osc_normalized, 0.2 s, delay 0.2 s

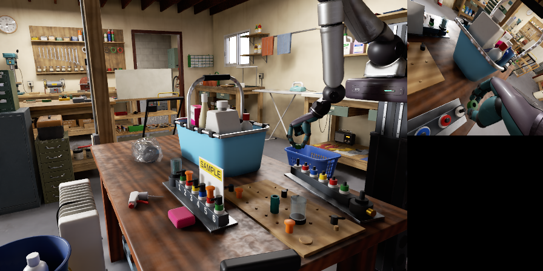R 347 -129 142, 0 0 -100, 44 -90 0, 16, tips 15 31 124, 24 61 125, 6 63 125, -10 42 56, -22 41 51. Base. Camera 1165 652 435, -44 -87 -22, -89 45 -3

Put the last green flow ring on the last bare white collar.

[-0.003, 0.003, -0.048, -0.001, 0.006, 0.002, 0.96, 0.000, 0.000, 0.000, 0.000, 0.000, 0.000, 0.000, 0.000, 0.000, 0.000, 0.000, 0.000, 0.000, 0.000, 0.000, 0.000, 0.000, 0.000]
